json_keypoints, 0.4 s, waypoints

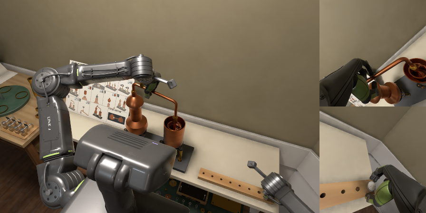R 438 -417 42, 0 0 -100, 82 -57 0, 42, tips 15 18 124, 24 76 125, 6 76 125, -10 40 66, -22 39 59. L 486 144 357, 5 21 -98, -100 -2 -5, 9, tips 19 -30 107, 20 -63 107, 6 -45 64, -10 -42 57, -22 -42 51. Base. Camera -141 -159 909, 69 29 -67, 39 -92 1
{"right": {"points": [438.5, -416.9, 161.6, 412.6, -399.3, 41.6, 463.7, -435.0, 41.5], "thumb": [15.0, 18.4, 124.0], "index": [23.6, 75.9, 125.1], "middle": [6.3, 75.5, 124.9], "ring": [-9.7, 40.1, 66.3], "little": [-21.7, 39.0, 59.1]}, "left": {"points": [479.8, 118.7, 474.3, 471.2, 144.1, 356.4, 500.3, 144.6, 358.0], "thumb": [18.7, -29.9, 107.0], "index": [20.2, -63.1, 107.4], "middle": [6.3, -45.0, 63.7], "ring": [-10.1, -42.0, 56.5], "little": [-22.2, -42.0, 50.9]}, "base": [0.0, 0.0, 0.000]}

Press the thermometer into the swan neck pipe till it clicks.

{"right": {"points": [438.4, -416.9, 161.8, 416.4, -402.1, 41.8, 459.7, -432.2, 41.8], "thumb": [15.0, 23.4, 124.0], "index": [23.6, 71.9, 125.1], "middle": [6.3, 71.5, 124.9], "ring": [-9.7, 40.2, 66.4], "little": [-21.5, 39.0, 58.7]}, "left": {"points": [479.3, 119.1, 473.5, 468.7, 144.5, 355.5, 501.8, 145.0, 357.3], "thumb": [17.7, -26.9, 106.0], "index": [17.4, -67.4, 107.5], "middle": [6.3, -43.4, 74.1], "ring": [-10.0, -40.3, 63.2], "little": [-21.6, -39.6, 56.1]}, "base": [0.1, -0.1, 0.000]}
